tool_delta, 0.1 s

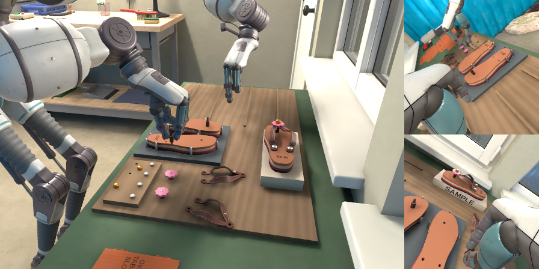R -76 367 701, 1 100 -1, 95 -2 -31, 0, tips 21 44 153, 25 69 155, 9 56 78. L 103 362 979, 1 100 -1, 35 1 93, 47, tips 21 -12 154, 21 -104 155, 9 -54 93. Base. Camera 464, 0 47 88, 100 0 0

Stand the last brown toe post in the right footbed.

R541530500498501487501t502511496i502489496m500500500 L500500500500500500501t500500500i501500500m500500500 B500500500
